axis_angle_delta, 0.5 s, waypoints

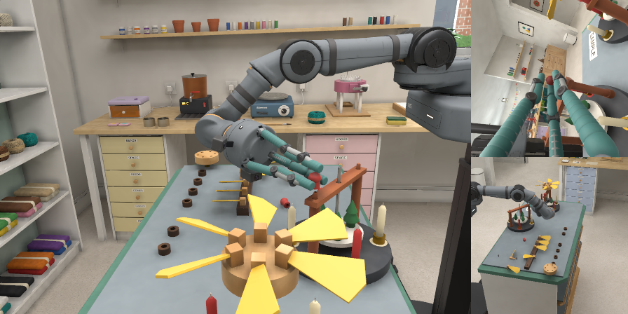R 458 402 1026, -67 73 -9, 67 55 -50, 21. Base. Camera 526 959 1256, 11 -94 -33, -99 -10 -4

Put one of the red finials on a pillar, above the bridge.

position: -0.1 0.1 -0.9; rotation: 0.41 -0.91 0.01 2.4; gripper: 0.0
base: 0.0 0.0 0.0
